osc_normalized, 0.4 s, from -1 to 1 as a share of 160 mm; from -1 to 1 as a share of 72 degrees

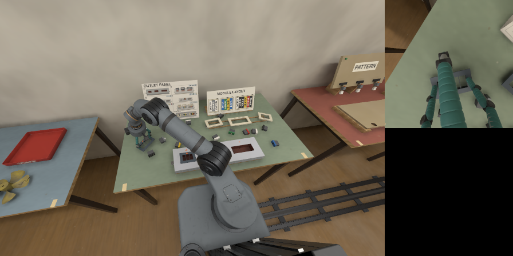R 579 429 31, 14 17 -98, 97 -19 11, 102. Base. Camera 15 156 801, 62 -11 -78, -17 -99 0

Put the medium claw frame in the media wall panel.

[0.006, -0.027, 0.088, 0.001, -0.004, -0.171, -0.56, 0.000, 0.000, 0.000]
